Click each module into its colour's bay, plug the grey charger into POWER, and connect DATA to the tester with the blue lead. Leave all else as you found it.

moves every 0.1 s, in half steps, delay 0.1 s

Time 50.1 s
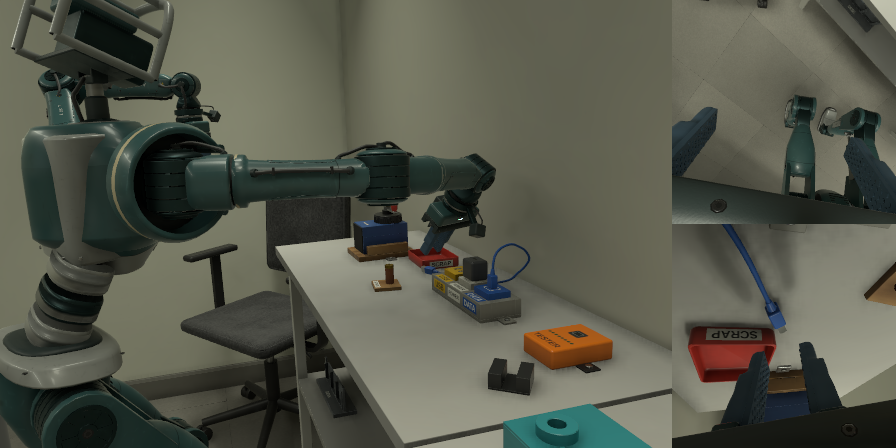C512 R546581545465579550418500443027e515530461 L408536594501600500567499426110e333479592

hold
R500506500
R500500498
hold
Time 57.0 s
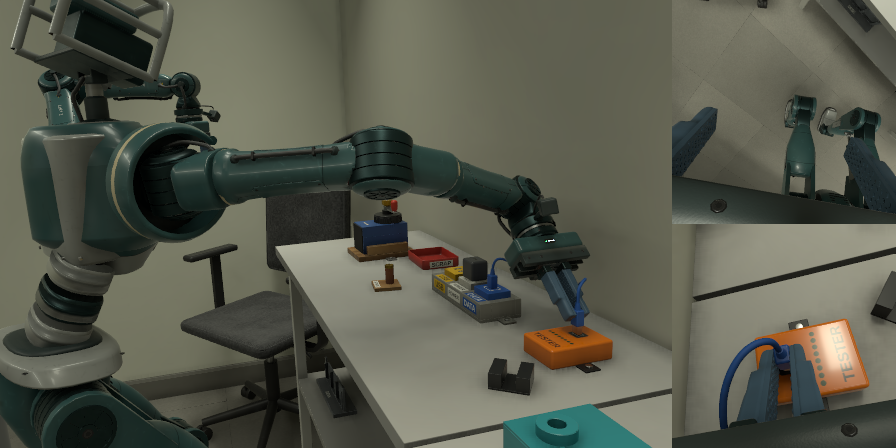C512 R582580437518570431403500475011e514521433 L408536594501600500567499426110e333479592

R498536500506500503500
R498544500508500505500
R496552500509498507500
hold
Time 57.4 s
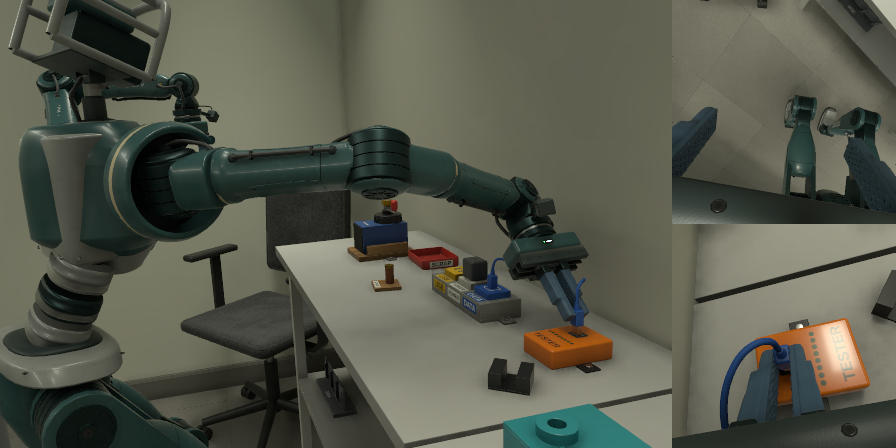C512 R582580437519569430403502476011e514521433 L407536594501600499567499426110e333479592

hold
R498532498
R500512498507500509500
R500492500503500506500
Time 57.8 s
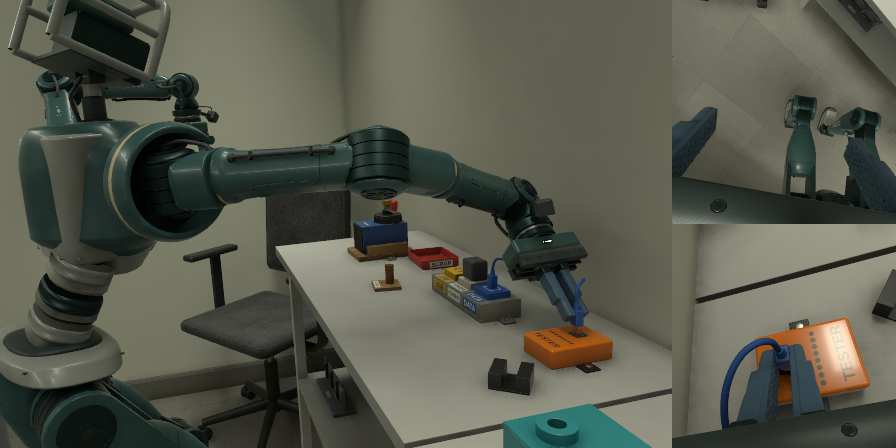C512 R582580437519570431403501475011e513521432 L407536594501600499567499426110e333480592

R500476500500500502500
R500474500
hold
hold
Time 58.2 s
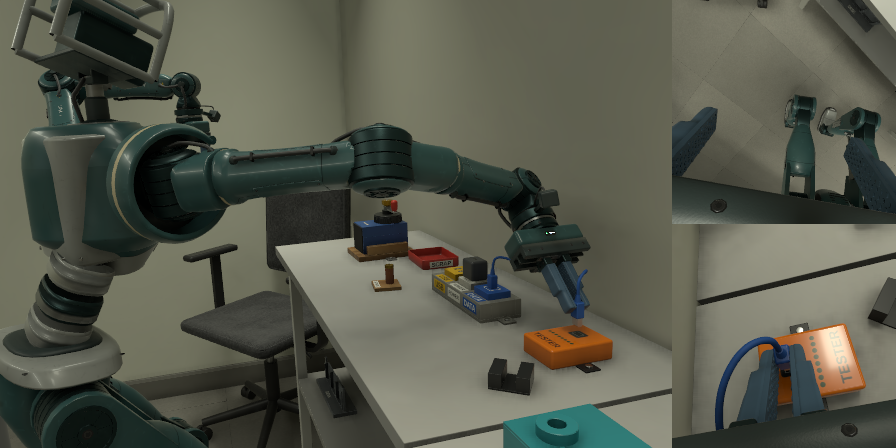C512 R582577437517571432403500475011e513520432 L408536594501600500567499426110e333479592

hold
R502504500508500501500
R502510500514500501500
R500512498512500503500
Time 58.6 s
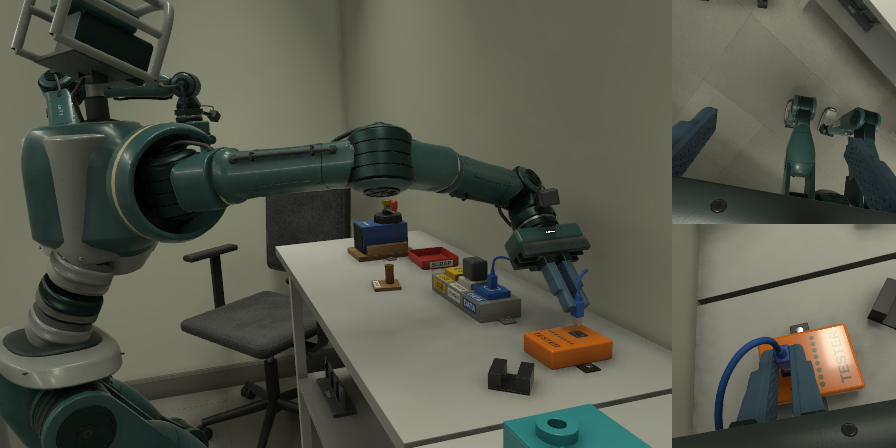C512 R582577437517574434403500475011e513520430 L408536594501600500567499426110e333479592

R500512498508500503500
R500514500
R500516500
R500516500
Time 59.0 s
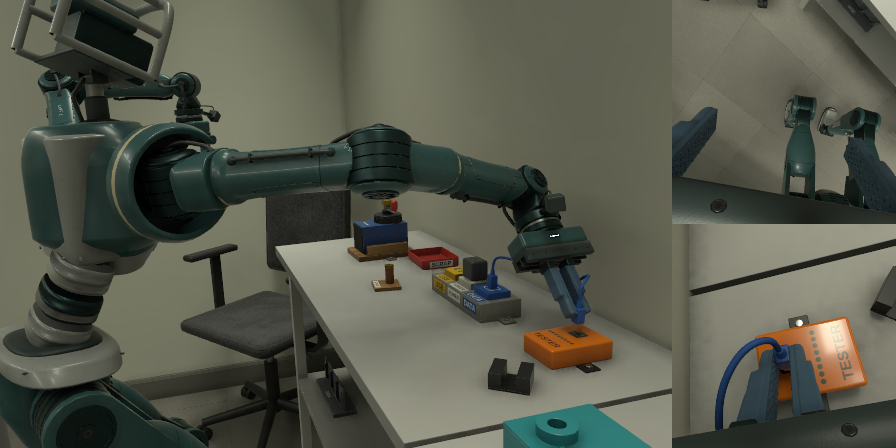C512 R582580437516577438403500475011e513521430 L408536594501600500567499426110e333479592

R500518500
R500528500
R498536498506500503500
R498544498
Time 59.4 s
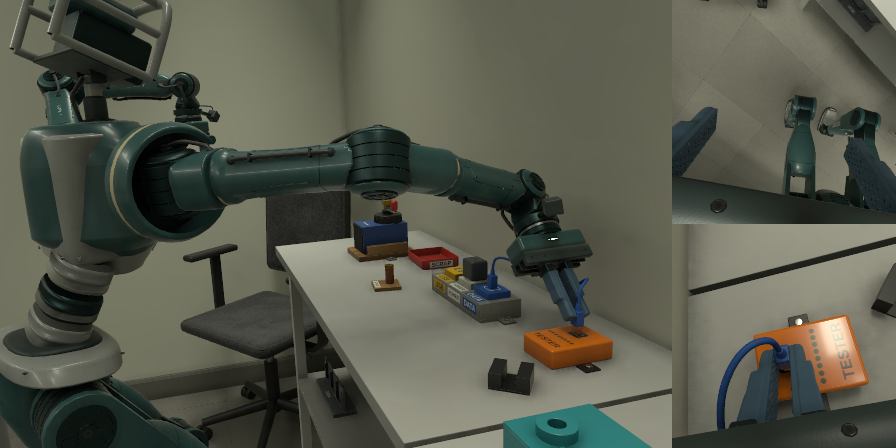C512 R582580437517576437403501475011e513521431 L407536594501600500567499426110e333479592

R496550498510498505500
R496552498
hold
hold
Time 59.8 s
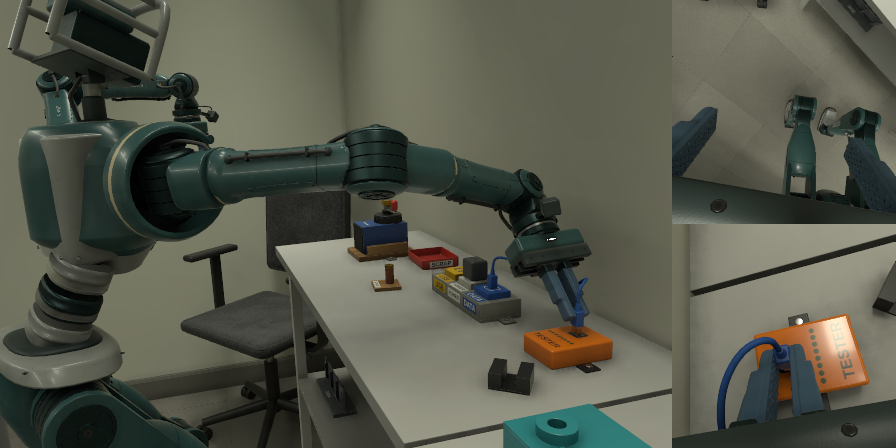C512 R582580437518576438403503475011e513521430 L407536594501600499567499426110e333479592

R498538498505500509500
R500524498
R500512498503500506500
R500500500
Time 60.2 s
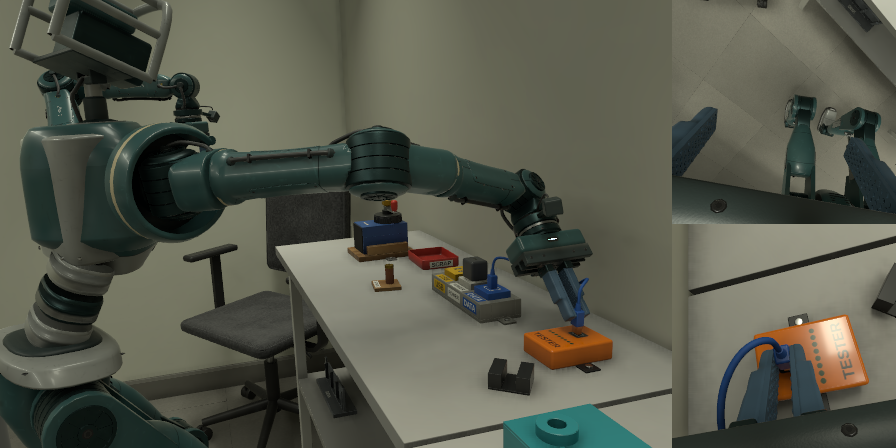C512 R582580437516576438403501475011e513521430 L408536594501600499567499426110e333480592

R500498500
hold
R500498498
R502498500498500500500
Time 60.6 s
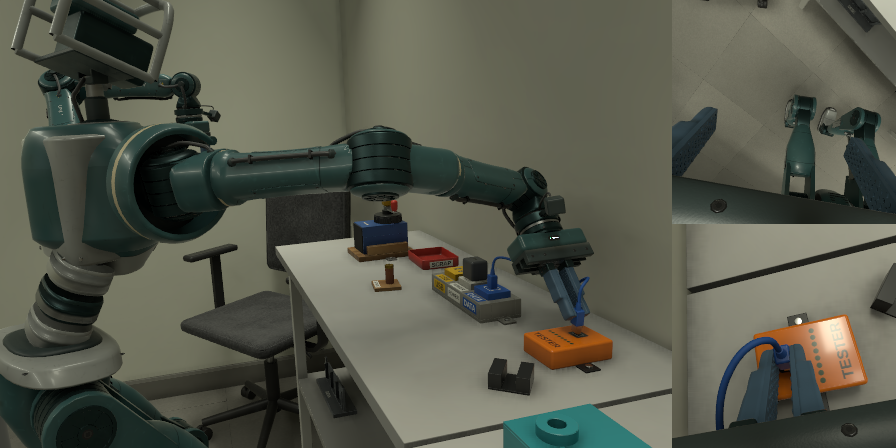C512 R582580437516577438403500475011e513521429 L408536594501600500567499426110e333479592

hold
R500500500
hold
hold
R500502500
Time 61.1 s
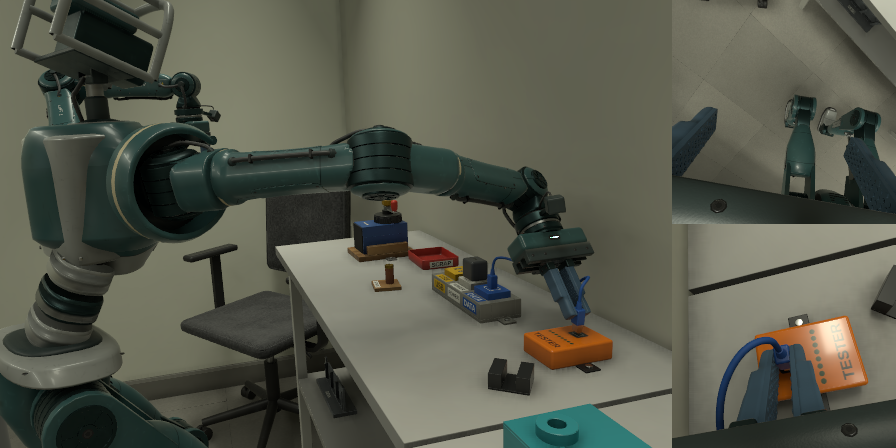C512 R582580437516577438403500475011e513521430 L408536594501600500567499426110e333479592

R500502498
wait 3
R500502500
R500504500
R500506500
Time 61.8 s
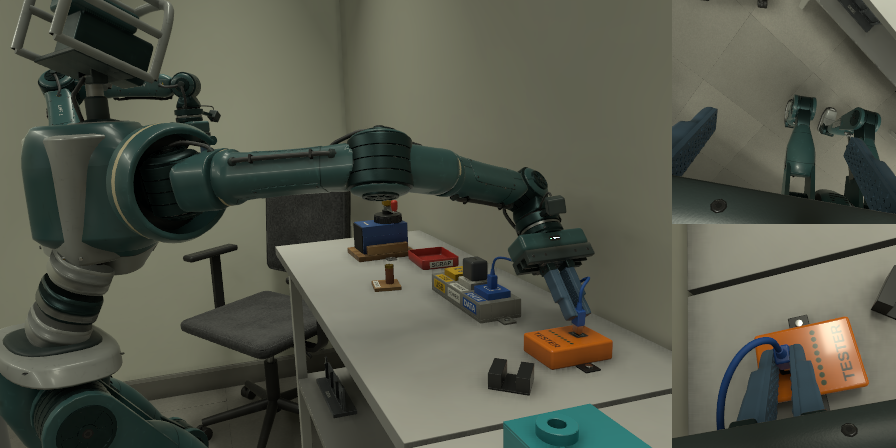C512 R582580436516577438403500475011e513521430 L408536594501600500567499426110e333479592

R500508500
R500510500
hold
R500508500
